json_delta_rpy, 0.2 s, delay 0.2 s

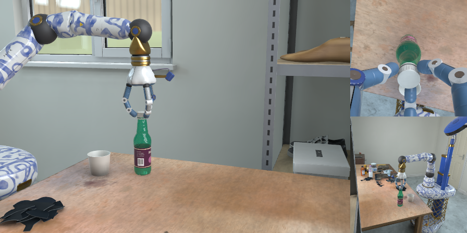R 531 242 953, 0 0 -100, -20 -98 0, 32, tips 0 -24 146, 22 9 146, -19 14 145. Camera 1057 -810 1174, -36 91 -20, 93 37 0

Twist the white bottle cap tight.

{"arm": {"position": {"x": 0.0, "y": -0.2, "z": 0.9}, "rotation": {"roll": 0.0, "pitch": 0.0, "yaw": 21.8}, "grip": 0.34, "index": {"index_x": -0.7, "index_y": 1.3, "index_z": 1.0}, "middle": {"middle_x": 0.3, "middle_y": -1.6, "middle_z": 0.2}}}
